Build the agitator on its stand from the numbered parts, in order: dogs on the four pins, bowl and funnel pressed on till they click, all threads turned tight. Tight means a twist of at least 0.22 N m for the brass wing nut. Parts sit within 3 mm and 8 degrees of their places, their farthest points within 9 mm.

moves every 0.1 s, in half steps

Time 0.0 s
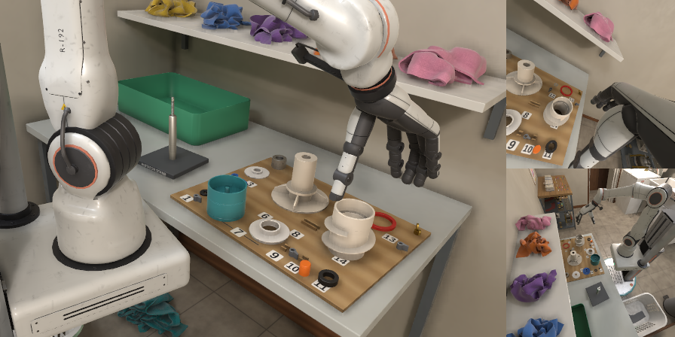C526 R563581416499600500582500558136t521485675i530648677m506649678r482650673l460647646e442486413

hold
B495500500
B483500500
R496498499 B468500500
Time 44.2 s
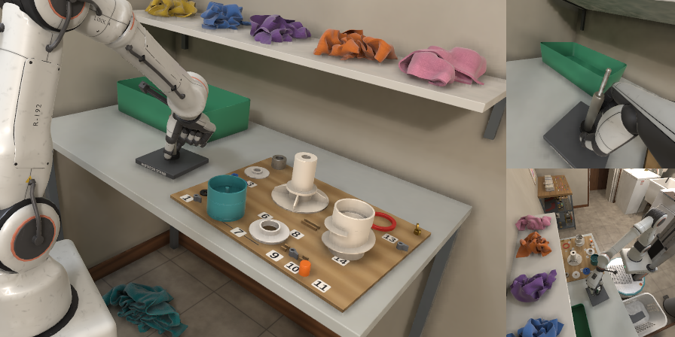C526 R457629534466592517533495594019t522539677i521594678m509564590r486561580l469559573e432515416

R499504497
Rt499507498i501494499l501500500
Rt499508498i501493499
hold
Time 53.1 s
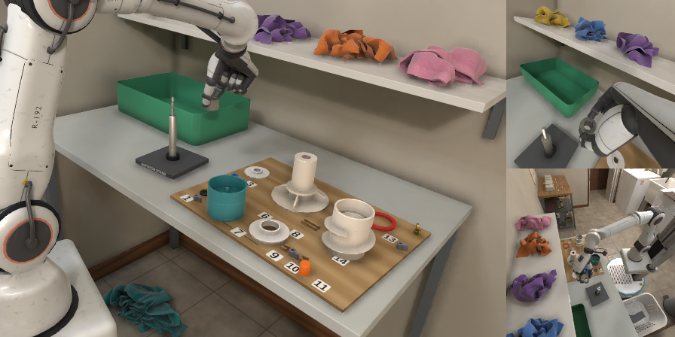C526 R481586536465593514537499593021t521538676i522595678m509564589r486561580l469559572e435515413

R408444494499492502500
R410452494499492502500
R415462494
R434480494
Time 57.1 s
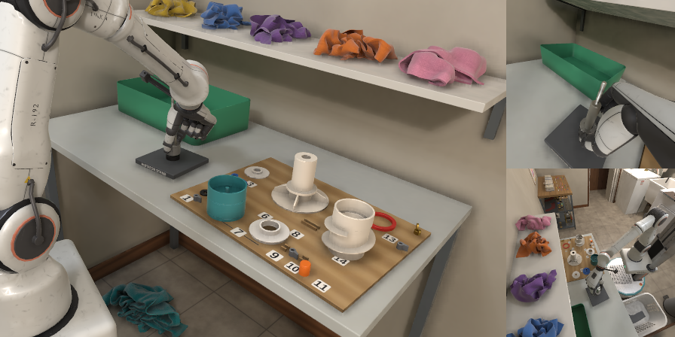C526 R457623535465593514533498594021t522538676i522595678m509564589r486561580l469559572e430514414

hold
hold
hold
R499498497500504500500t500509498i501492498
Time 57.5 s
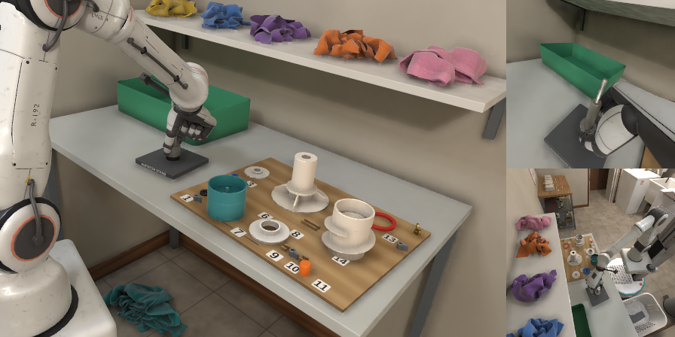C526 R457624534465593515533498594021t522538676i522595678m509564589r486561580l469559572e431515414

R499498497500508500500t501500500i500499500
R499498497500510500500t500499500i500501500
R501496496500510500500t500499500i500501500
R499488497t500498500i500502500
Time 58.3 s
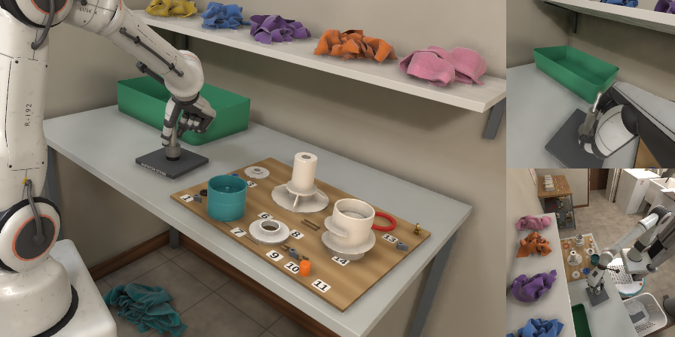C526 R457616535466593517540498592028t522533677i521600678m509564591r486560581l469559573e427513409

R494414500490496481500t499499500m499498511r500498508l501497508
R491410501486494475500m499500508r500499505
R493410502485492471500m500500503r500500504l500500504
R495414502488492470500m500500503r500500503l500500503
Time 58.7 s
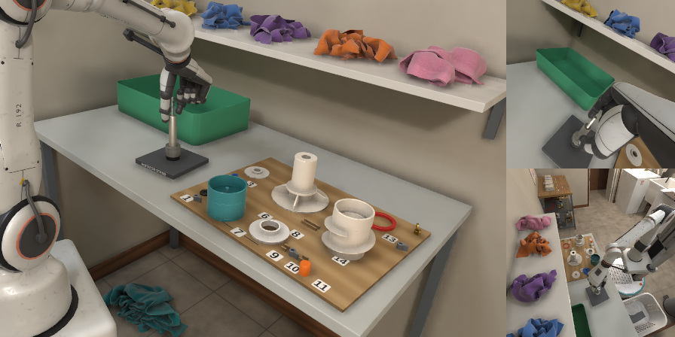C526 R457600535480597509537499593028t521532677i521601678m509561602r486557588l470556581e423511403

R496420500487494472500m500500503r500500503
R496436499489494479500r500500503l501500502
R496454499494496487500r500500503l501500502
R498472499496498492500
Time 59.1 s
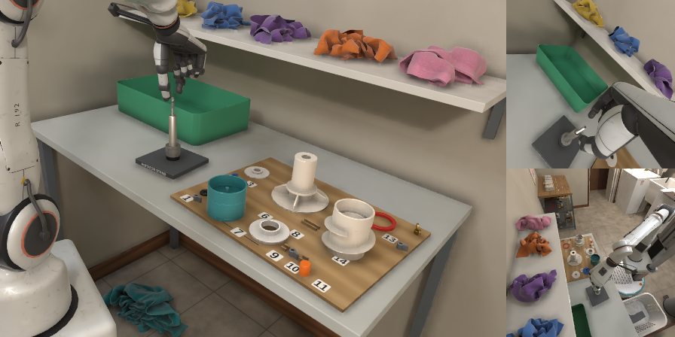C526 R457583535498600501533500595028t521532677i521601678m509561605r486557592l470556584e421511402

R501482498
hold
hold
hold
R499498497
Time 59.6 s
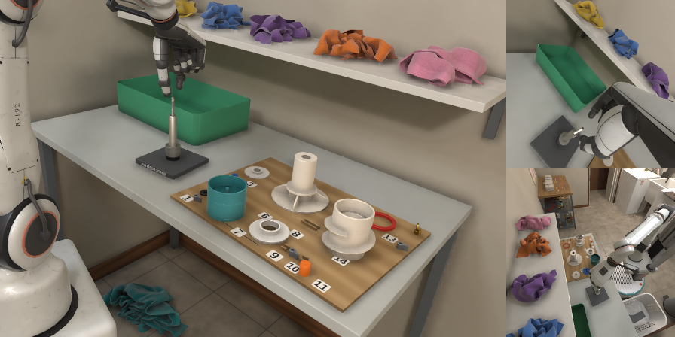C526 R457581535500600500532500595028t521532677i521601678m509561605r486557593l470556585e421511402

R499498497
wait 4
Rt500499500i500502500m500501501
Rt500489502i501514502m499502516r499500504l500499501
Rt500472503i503528503m498513545r499503537l502495518
Rt500462500i504537499m496553565r496538571l499513553
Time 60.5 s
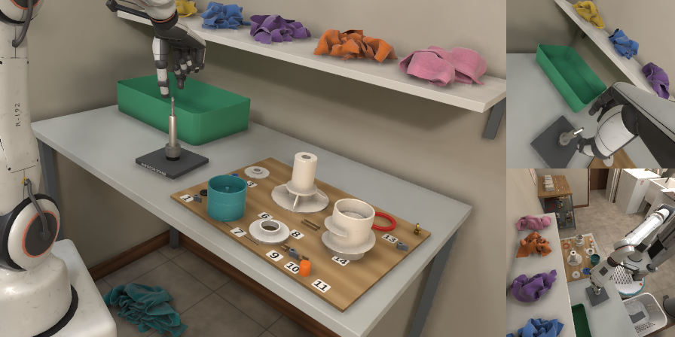C526 R457581535500600500532500595050t521519679i523618681m508563627r486555606l471553590e421511402

Rt501466496i504527497m498582551r495583569l491558566
Rt500480496i506518496m499569523r496579537l488587539
Ri504508498r501543508l492572505
Rm500511499r502520497l500531493
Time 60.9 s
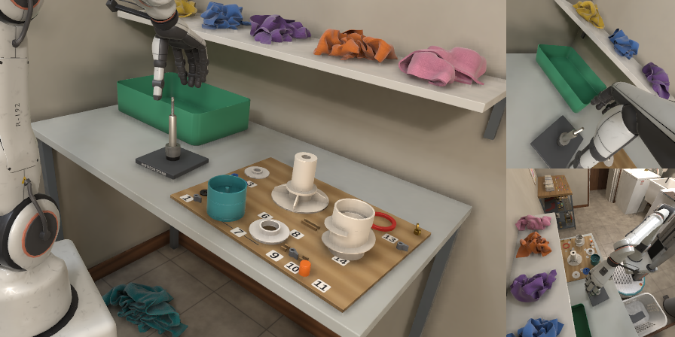C526 R457581535500600500532500595136t521485675i529648677m506646678r481639675l460634652e421511402

Rl501509496
R507496494t500505501i500491501m500494500r500499498l500495503
R519490490t500510501i500488501m500488500r500489500l499495502
R539490481t500515501i500488500m500488500r500488500l500495502
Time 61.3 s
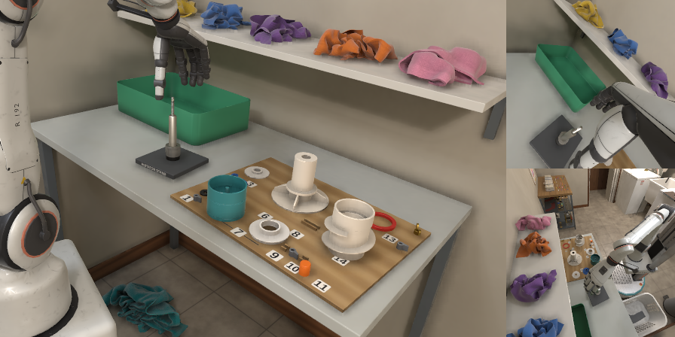C526 R458581534500600500532500595134t521488676i529642678m506645678r483644673l461639650e421511402

R561496469t500513500i500489500m500488500r500489500l500496502
R576504462t500512500i500488500m500488500r500489500l500492504
R583508461t500512500i500488500m500488500r500488500l500487504
R583512461t500513500i500488500m500488500r500488500l501493502
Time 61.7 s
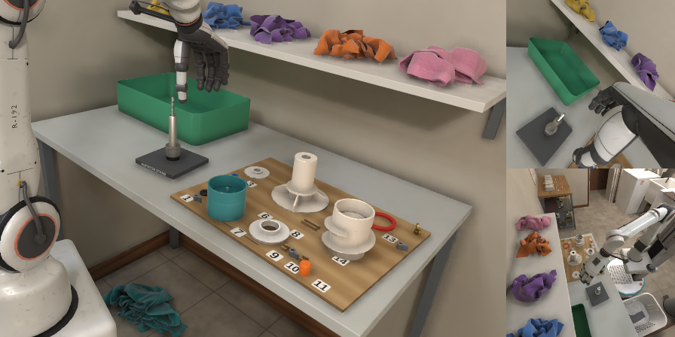C526 R472581528499600500532500595101t521505677i529626678m506628678r483628673l460631654e423511401

R581514460t500511500i500488500m500488500r500488500l500492500
R581514460t500510500i500489500m500488500r500488500l500490500
R581514460t500508500i500495500m500495500r500495500l500489500
R581514460t500503500i500497500m500495500r500496500l500495500
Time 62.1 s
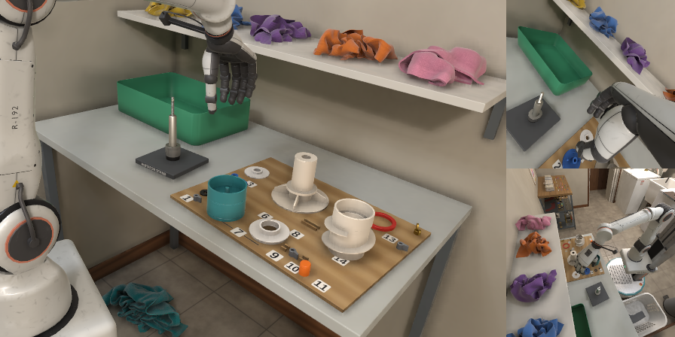C526 R492584519499600500532500595069t521521677i529611678m506612678r483612673l461615655e426512402

R581514460t500502500l500498500
R580514462t500502500i500497500m500499500
R580514462t501512498i500492499m500497499
R581516460t500502500i500499500m500499500
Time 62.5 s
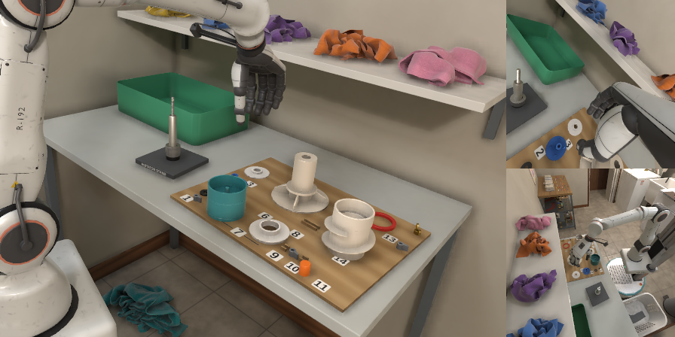C526 R508587511499600500532500595064t521524677i529608678m506610678r483610673l461613655e432513405

R581516460t500498500i500502500
R581516460
R581518460
R579520461
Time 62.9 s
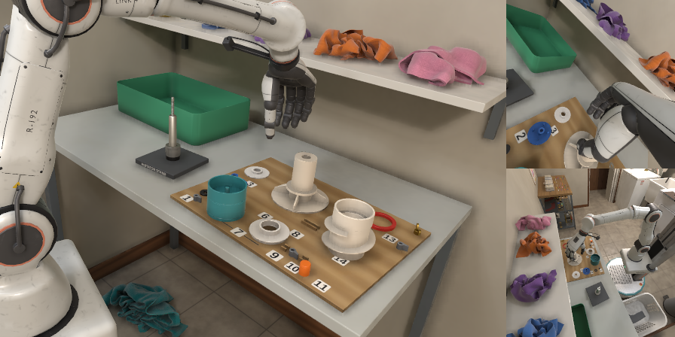C526 R528592502499600500532500595063t521524676i529609678m506609678r483610673l461613655e440515407

R579522461
R568522466
R553522473
R532520484
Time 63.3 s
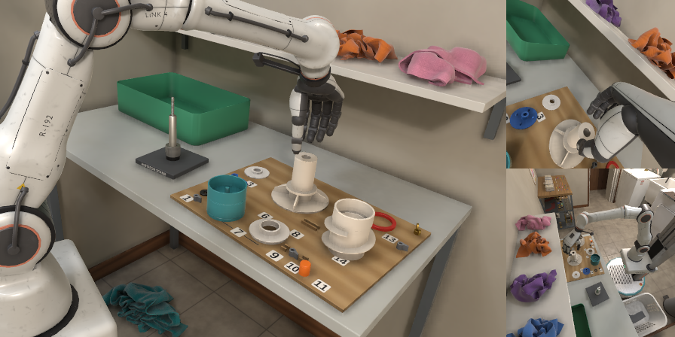C526 R543597495499600500532500595063t521524676i529609678m506609678r483610673l461613655e449518410

R516516491
R503510497
hold
hold
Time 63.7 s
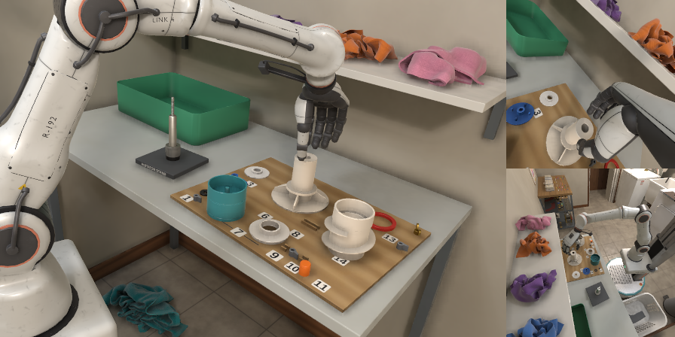C526 R545600494499600500532500595063t521524676i529609678m506609678r483610673l461613655e451519410

hold
hold
hold
R498498499
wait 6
R498510499
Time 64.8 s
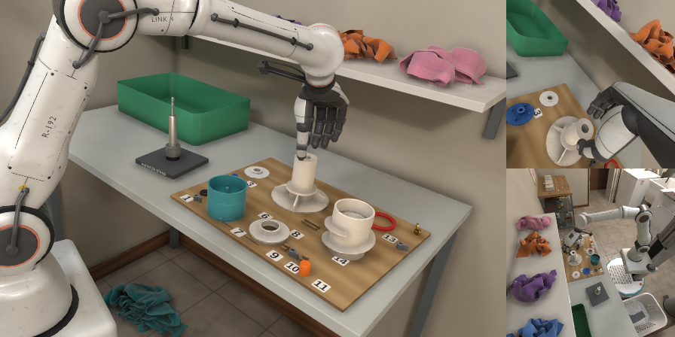C526 R545600494499600500532500595063t521524676i529609678m506609678r483610673l461613655e451519410

R498522499
R500532500
R500534500
R499528497
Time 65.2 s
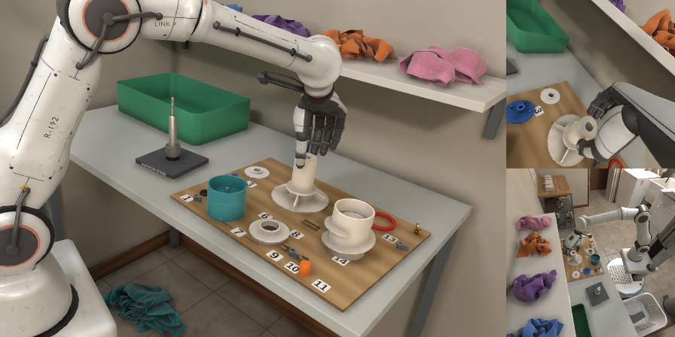C526 R545607494499600500532500595063t521524676i529609678m506609678r483610673l461613655e452520411

R499514497
R499504497
hold
hold
Rt500502500i500498500m500497500r500497500l500497500
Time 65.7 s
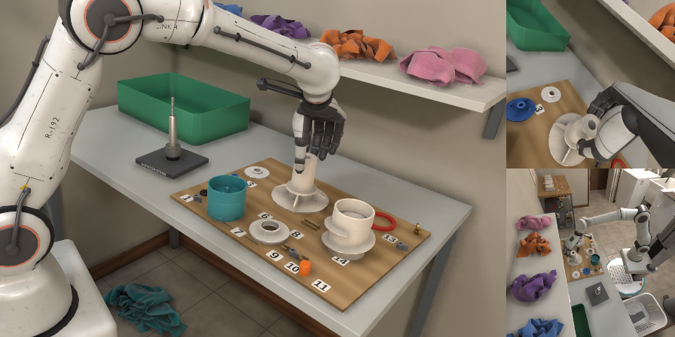C526 R545609494499600500532500595063t521524676i529609678m506609678r483610673l461613655e452520411

Rt500508500i500492500m500492500r500491500l500492500
Rt500502500i500497500m500498500r499494500l500494500
Rt500506500i500498500m500499500r500495500l500495500
Rt501514498i500494499m500497499r500498500l500497500
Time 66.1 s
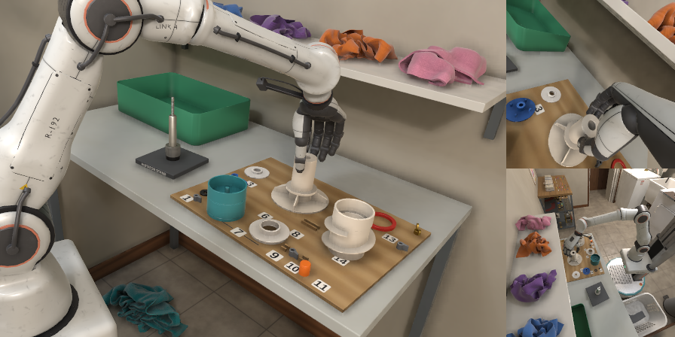C526 R545609494499600500532500595054t521529676i529604678m506605678r482603673l461606655e452520411

Rt502524495i500488498m500493498r500497500l500497500
Rt501522495i500488498m500493498
Rt501521495i500487497m500491498r500497500l500497500
Rr500497500
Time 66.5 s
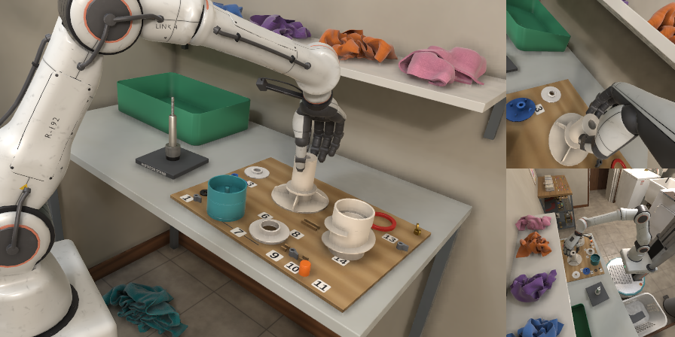C526 R545609494499600500532500595047t522534676i530602678m505603678r482599673l461602655e452520411

Rt501521495i499486497l500498500
Ri499487498
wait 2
R499494497
R499490497
R498480499
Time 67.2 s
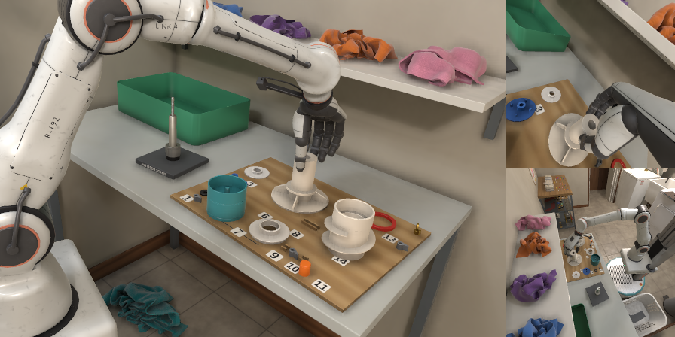C526 R545608494499600500532500595047t522534676i530602678m505603678r482597673l461601655e452520411

R496468500
R483450506
R468434511
R449426522
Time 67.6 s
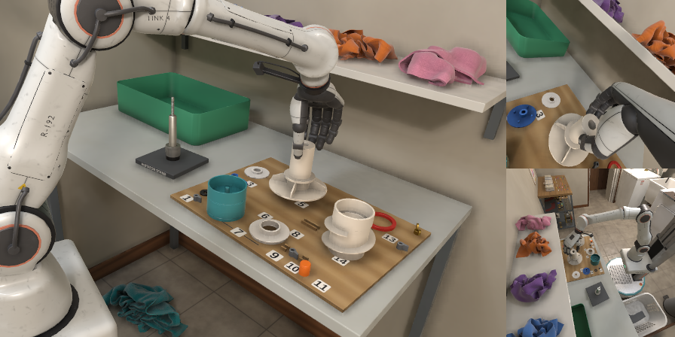C526 R541599496499600500532500595047t522534676i530602678m505603678r482597673l460601655e448518409

R434428527
R422432533
R419436534
R418442536
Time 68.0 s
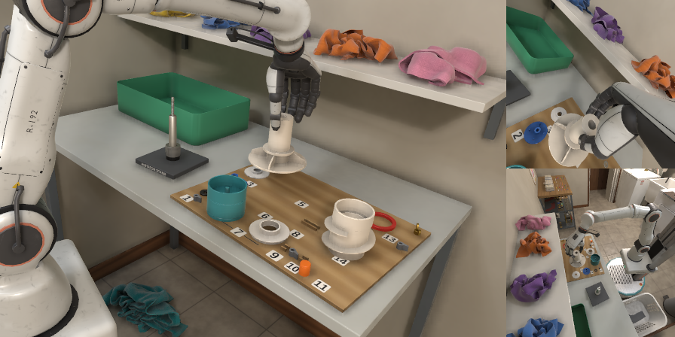C526 R526585503500600500533500595047t522534676i530602678m505603678r482597673l460601655e438514407

R416444537500498500500
R415448534
R415450534
R415450534
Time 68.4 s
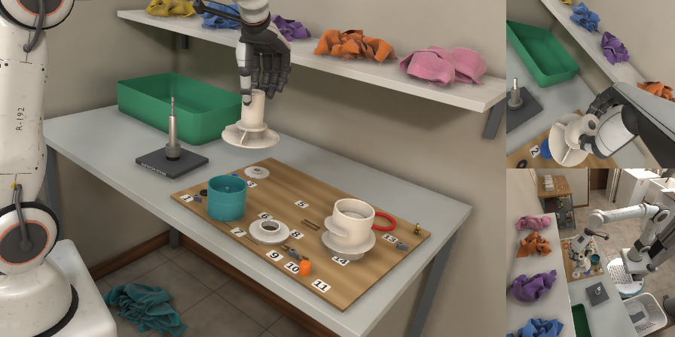C526 R507574511500600500532500595047t522534676i530602678m505603678r482597673l460601655e430512403

R414448536
R412448535
R414448536
R414450536
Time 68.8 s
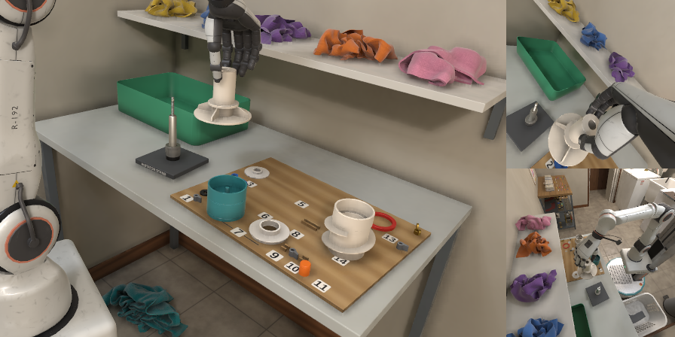C526 R489563520501600500532500595047t522534676i530602678m505603678r482597673l460601655e425511402

R411452537
R411456537
R412462535
R414474536
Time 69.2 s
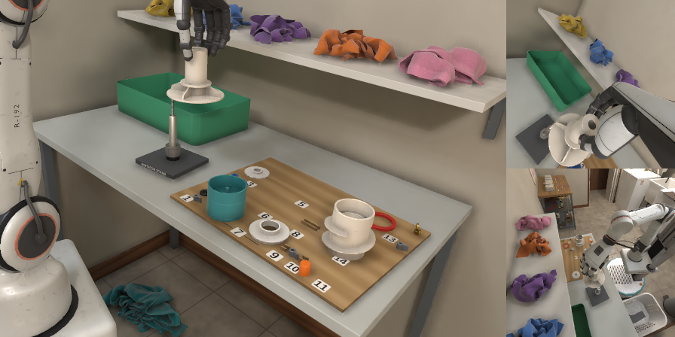C526 R472555528501600500532500595047t522534676i530602678m505603678r482597673l460601655e423511402

R419488534
R442508523
R466522511
R489522502
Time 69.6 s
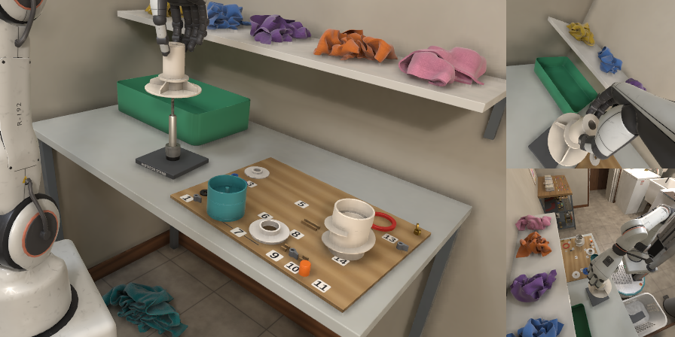C526 R456556535501600499532500595047t522534676i530602678m505603678r482597673l461601655e421511404

R498514499
R501504498
R501500496502500501500
hold
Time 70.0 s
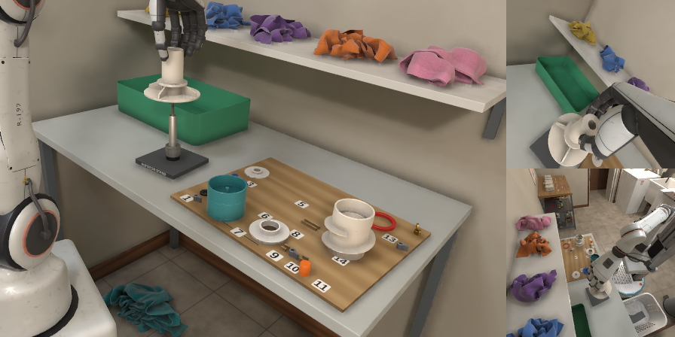C526 R456558535500600500532500595047t522534676i530602678m505603678r482597673l461601655e421511403

hold
hold
hold
hold
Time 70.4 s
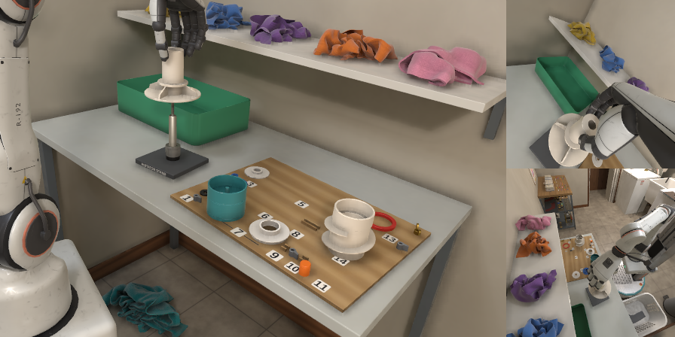C526 R456558535500600500532500595047t522534676i530602678m505603678r482597673l461601655e421511403

R500494496
hold
R501496496
hold
hold
